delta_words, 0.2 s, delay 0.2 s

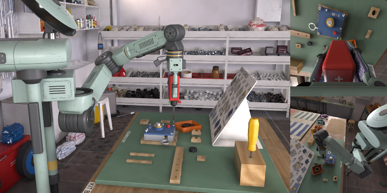R 120 295 1314, 1 100 0, -6 0 100, 42. Base. Camera 502, 0 23 97, 100 1 0

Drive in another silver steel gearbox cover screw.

R down 8 tipleft 1 close 10 B500500500
